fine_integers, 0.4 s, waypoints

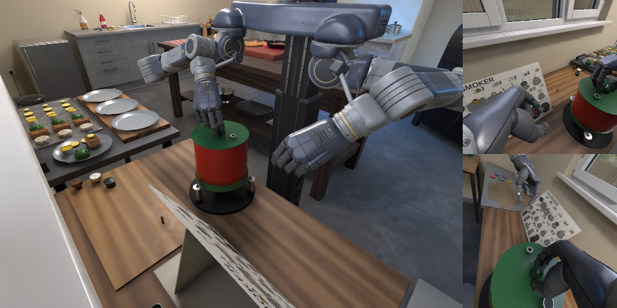R 345 39 247, -12 11 -99, 65 76 1, 22, tips 14 24 124, 24 62 125, 6 61 125, -10 43 56, -22 42 51. L 364 285 276, -12 -53 -84, -97 22 0, 11, tips 15 -28 125, 16 -65 126, 7 -43 74, -10 -40 66, -22 -39 60. Base. Camera 741 526 582, -56 -61 -56, -74 67 0
34462,3926,24742,-10253,-28057,-994,2218,1381,2426,12436,2377,6217,12524,597,6071,12450,-1018,4334,5580,-2207,4213,5112,36431,28473,27593,16512,-20736,4844,1149,1502,-2787,12459,1558,-6547,12574,656,-4326,7434,-1013,-4032,6626,-2161,-3879,5954,0,0,0

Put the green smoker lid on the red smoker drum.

34389,3528,26378,-10250,-28055,-995,3124,1375,2076,12344,2374,6865,12432,598,6893,12438,-1018,4234,5780,-2207,4113,5213,35565,18934,27174,14648,-18859,6508,1724,1494,-2362,12455,1539,-6910,12574,654,-4320,7437,-1018,-3995,6621,-2111,-3881,5943,-18,-2,0
